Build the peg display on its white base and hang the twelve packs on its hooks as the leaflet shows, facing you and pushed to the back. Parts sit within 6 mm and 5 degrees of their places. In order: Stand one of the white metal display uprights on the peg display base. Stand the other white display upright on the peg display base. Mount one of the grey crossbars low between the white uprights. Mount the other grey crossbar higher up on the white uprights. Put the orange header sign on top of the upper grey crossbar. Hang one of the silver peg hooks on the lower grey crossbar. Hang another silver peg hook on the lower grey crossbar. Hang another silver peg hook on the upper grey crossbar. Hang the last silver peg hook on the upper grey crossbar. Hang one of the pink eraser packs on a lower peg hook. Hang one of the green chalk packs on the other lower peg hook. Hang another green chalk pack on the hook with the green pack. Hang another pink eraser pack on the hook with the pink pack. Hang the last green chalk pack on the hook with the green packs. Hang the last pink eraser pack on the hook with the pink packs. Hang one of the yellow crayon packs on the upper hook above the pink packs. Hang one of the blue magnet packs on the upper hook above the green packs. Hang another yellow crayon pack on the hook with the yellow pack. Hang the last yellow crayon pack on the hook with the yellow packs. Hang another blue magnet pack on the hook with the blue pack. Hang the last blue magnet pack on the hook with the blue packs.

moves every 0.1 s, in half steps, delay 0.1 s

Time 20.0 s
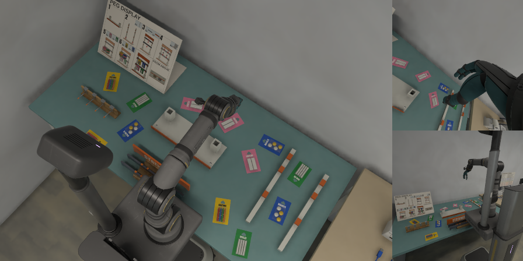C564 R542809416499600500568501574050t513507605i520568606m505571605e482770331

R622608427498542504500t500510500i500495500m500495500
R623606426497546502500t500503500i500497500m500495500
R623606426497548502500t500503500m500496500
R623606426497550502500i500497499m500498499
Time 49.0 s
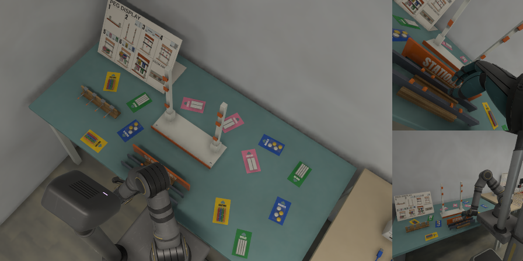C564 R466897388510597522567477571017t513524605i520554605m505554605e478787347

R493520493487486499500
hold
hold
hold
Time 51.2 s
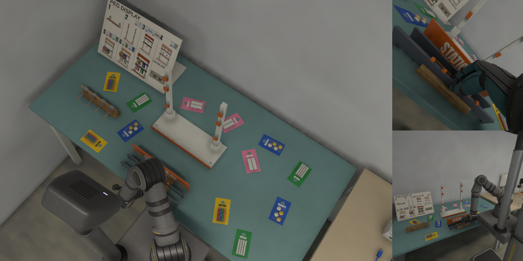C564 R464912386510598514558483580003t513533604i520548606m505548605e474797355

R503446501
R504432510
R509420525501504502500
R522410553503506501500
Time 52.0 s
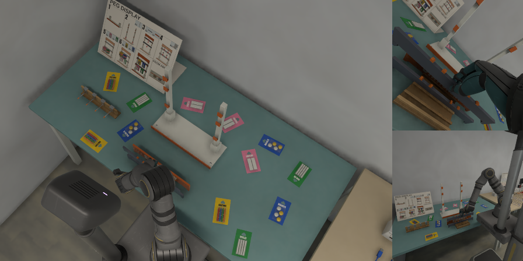C564 R468891397510598515561482577003t512533604i519548606m505548605e483783343

R595432622
R601440621500498500500
R604444619500496500500
R602452611499494498500
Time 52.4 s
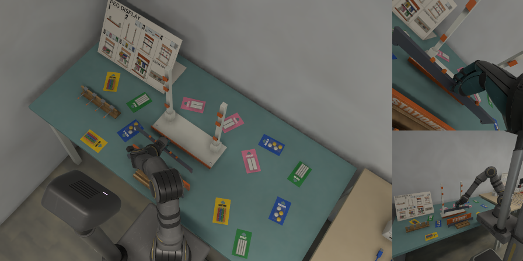C564 R481880416510598514561483577003t512533604i519548606m505548605e489781341

R596460602
R585470588499494498500
R572478575
R557486559
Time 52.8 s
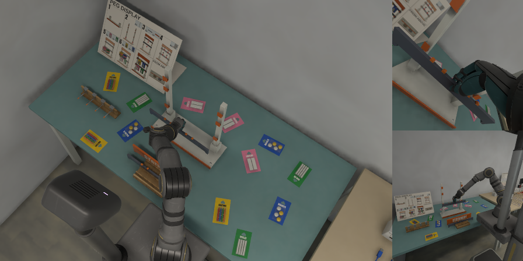C564 R495874431510599514559483579003t512533604i519548606m505548605e495783345

R539492542
R524496527
hold
hold
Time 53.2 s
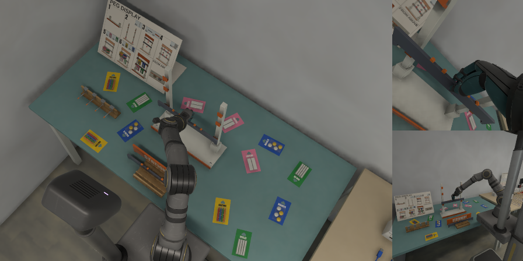C564 R504872441510599513558483580003t512533604i519548606m505548605e498786348

hold
hold
R506496506
R512496511498500501500
R518496517497500502500
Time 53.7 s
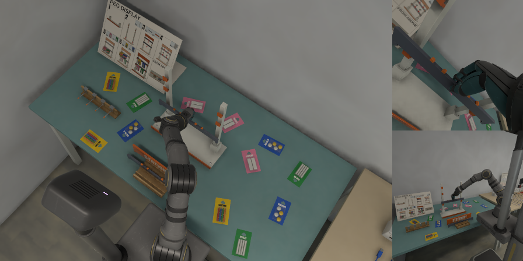C564 R504872442510599514558483580003t512533604i519548606m505548605e499787348

R519496519496500505500
R520496520
R520498520
R514506515
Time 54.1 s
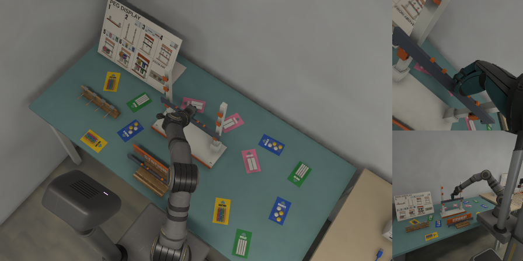C564 R507871445509599512558485580003t512533604i519548606m505548605e501789350

R508514509500500500500
R505520504
R504524502
R502526499
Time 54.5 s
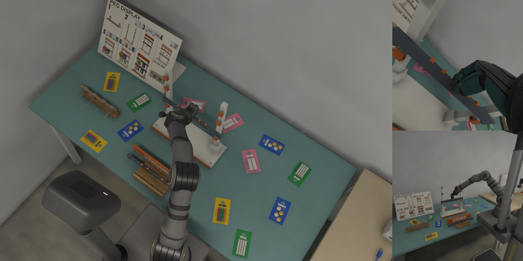C564 R508873447508599512558486580003t512532605i519547606m505547605e501791352

R501528497
R500526496
R500524496
R500516496
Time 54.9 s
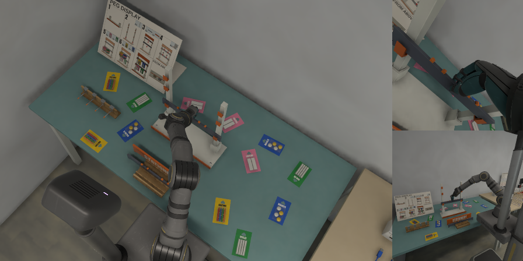C564 R508877447508599512558486580003t512532605i519547606m505547605e501792353

hold
hold
hold
hold
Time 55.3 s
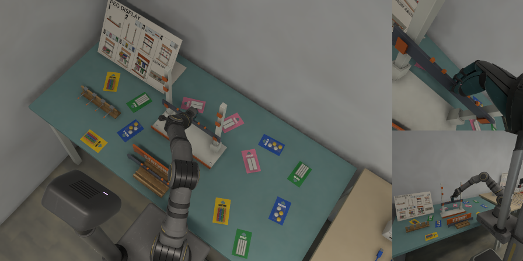C564 R508879446508599512559486580003t512532605i519547606m505547605e501793354

R502502499t502516494i499493497m499493497
R502504499t501506498i500497499m500497499
Rt500499500i500501500m500501500
R502500499
R501482497t500498500i499502500m500502500
R495460492t500501500i499500500m500500499
R474454467498502501500t500498500i500502500m500502500
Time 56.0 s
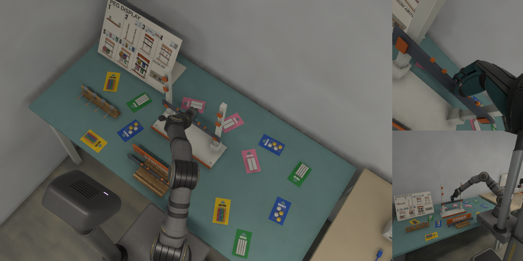C564 R508879446508599512558486580007t512529605i519549606m505549605e501793354

R450466437494506502500t500494500i500505500m500506500
R426496403492508503500t501494500i501505499m500505500
R410524382493508500500m500503500
R403546370494506499500i501501500
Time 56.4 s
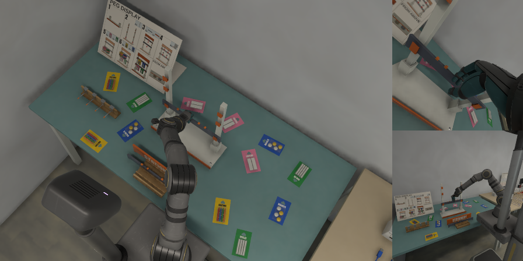C564 R500874436508599509561488579016t512525605i519554605m505554605e499787348

R402558365496506498500
R405566366498502497500
R409570368501500497500
R416572376503498498500
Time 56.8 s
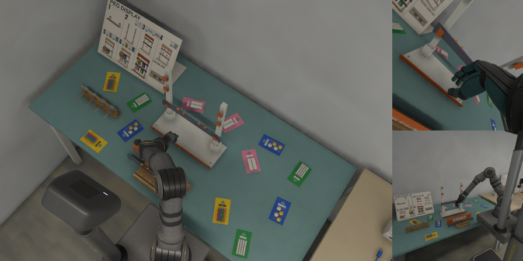C564 R484883416509599507562488577018t513524605i520554606m505554605e492782343

R426572388504496500500
R442570409504494500500
R459566432506492501500
R475556457506494501500
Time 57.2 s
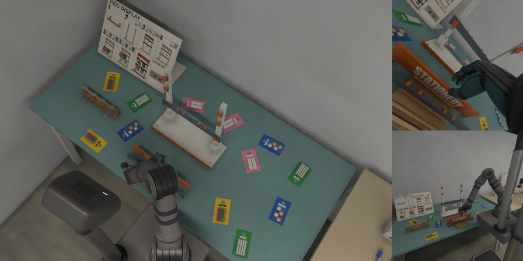C564 R473895399510599510561486578018t513524605i520554606m505554605e485784345

R487544475
R495526492503498501500
hold
R502504499
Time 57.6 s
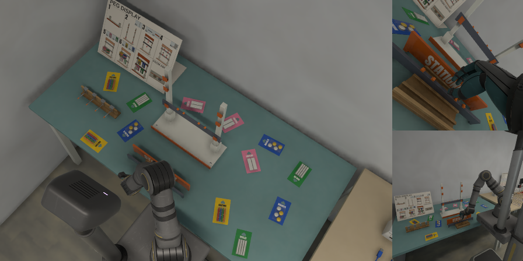C564 R470901395510599513559484579018t513524605i520554606m505554605e482788349

hold
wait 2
R501510502
R501524502502500499500
R501538502
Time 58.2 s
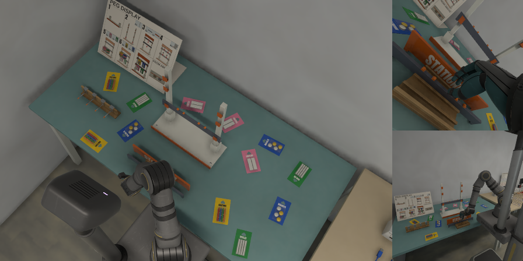C564 R470902395510599513559484579018t513524605i520554606m505554605e481789350

R502546499
R502544499
R502536499t500504500i500496500m500497500
R502524499t500506500i500494500m500495500
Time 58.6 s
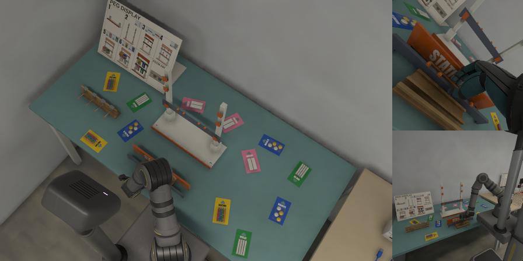C564 R470908395510599514558483579018t513524605i520554606m505554605e480794355

Rt500506500i500494500m500495500
Rt500506500i500494500m500495500
Rt500506500i500493500m500495500
R502500499t500502500i500498499m500497500
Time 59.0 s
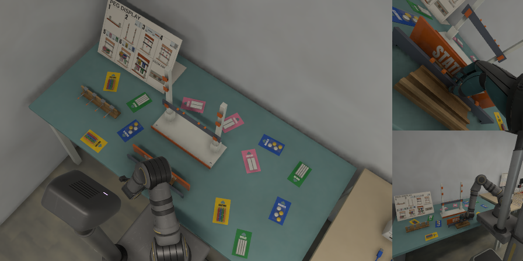C564 R470912395510599514558483579007t513530605i520549606m505549605e479797356

Rt500507497i499495497m500497498
Rt501515494i497492496m500494496
Rt502520491i497489495m499492495
R503492501
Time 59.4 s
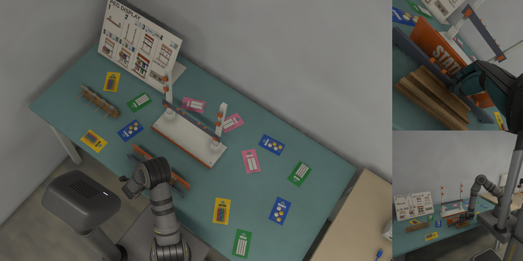C564 R470912395510599514558483579004t513531605i520547605m505548605e479797357

R503476501i498489496
R503458501
R502444499
R500428500498500497500
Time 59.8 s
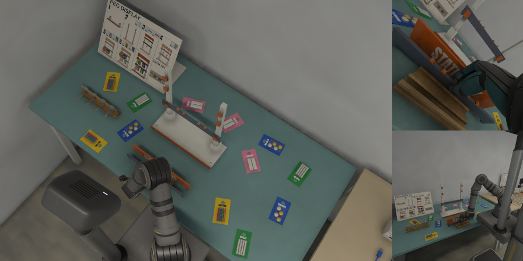C564 R470909395510599514559483579003t513532604i520547606m504547605e479795355

R498410501497500495500
R504386510492500491500
R517366523489502486500
R535356540484506482500
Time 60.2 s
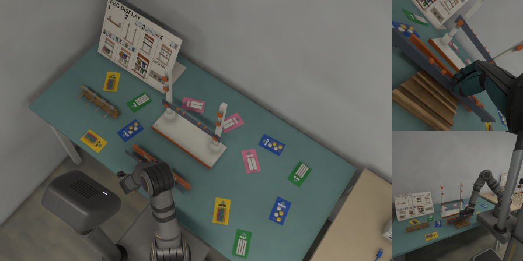C564 R470899395512599513558483580003t512532604i520547606m504547605e482785346

R553358557481512481500
R567366571479514485500
R577376584479516490500
R582384595483514499500
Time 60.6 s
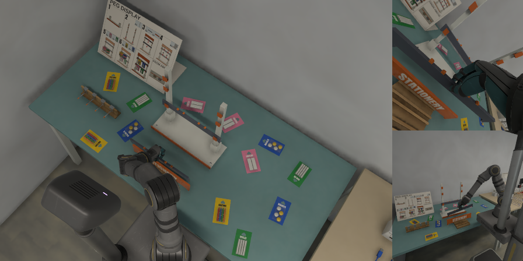C564 R476874402522598502561485578003t512532604i520547606m504547605e486777335

R583390601490512506500
R581392605499506513500
R574390605508498516500
R565392598517492515500
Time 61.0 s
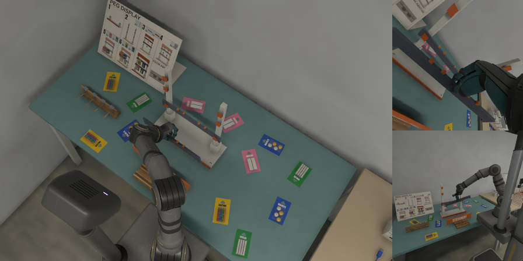C564 R489857418520598493566491574003t512532604i520547606m504547605e491777335

R558396591523486514500
R554414577525484510500
R550438568525484505500
R546462554521486503500
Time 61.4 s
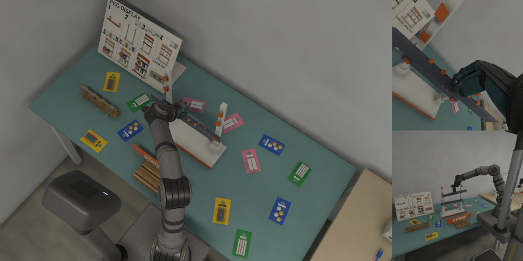C564 R497842431513599502564490576003t512532604i520547606m504547605e495777335

R536482541
R524492527
R514498515
hold
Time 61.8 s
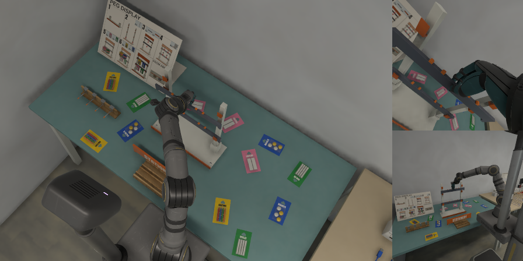C564 R504836441510599513558484579003t512532604i520547606m504547605e498778336

hold
R502498499
hold
R503498501
R506496506498502504500
R513496513494504506500
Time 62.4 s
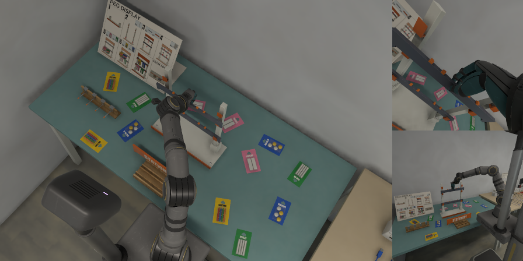C564 R504836442510599513558483579003t512532604i520547606m504547605e498778337

R516496518491506508500
R518498521491506508500
R518498521
R518500521
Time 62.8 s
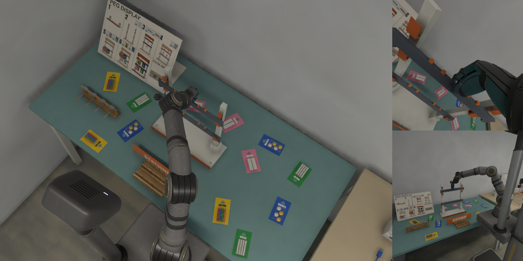C564 R506836444507599509561488578003t512532604i520547606m504547605e499781340

R514506515
R510514508
R505520504
R503524501
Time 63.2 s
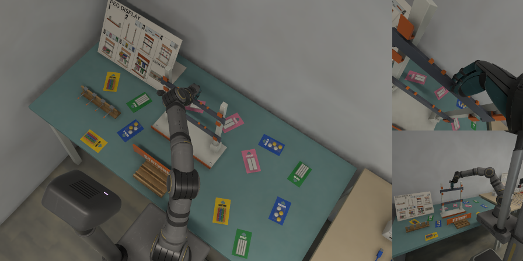C564 R508837447506600508562490578003t512532604i520547606m504547605e501783343

R501526497
R498526494
R498524494t504519492i497489495m500493497
R498522494
